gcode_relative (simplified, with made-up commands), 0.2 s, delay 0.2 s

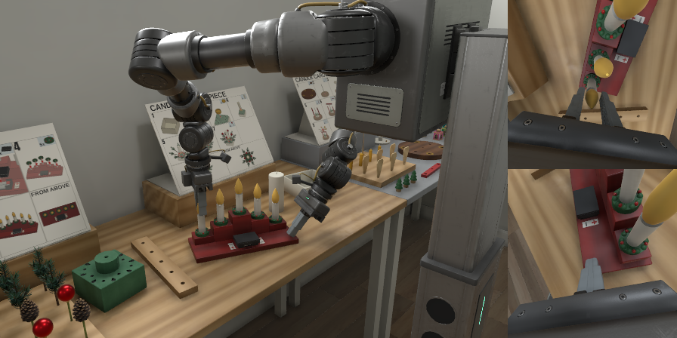R 326 55 812, 29 55 -78, 88 -48 0, 0. L 506 239 899, 0 0 -100, -89 46 0, 29. Base. Camera -339 942 1432, 63 -69 -36, -74 -67 -2

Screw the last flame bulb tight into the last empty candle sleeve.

T1 G91 G1 X0.0 Y0.0 Z0.0 A0.0 B0.0 C0.0 S0.1
T2 G91 G1 X0.0 Y-0.7 Z-0.4 A0.0 B0.0 C19.0 S28.8
